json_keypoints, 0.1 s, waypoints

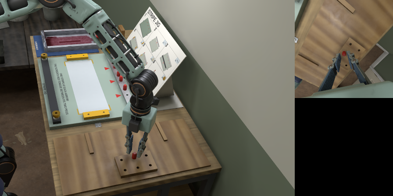R 551 -289 65, 0 -1 -100, 78 -63 0, 26. Base. Camera 241 -1023 943, 32 71 -63, 94 -32 12
{"arm": {"points": [550.9, -287.9, 185.1, 533.0, -274.3, 65.0, 568.6, -303.0, 65.1]}, "base": [0.0, 0.0, 0.000]}

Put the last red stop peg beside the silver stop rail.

{"arm": {"points": [551.6, -289.5, 179.8, 533.3, -275.0, 59.9, 568.8, -303.6, 59.7]}, "base": [0.1, -0.1, 0.000]}
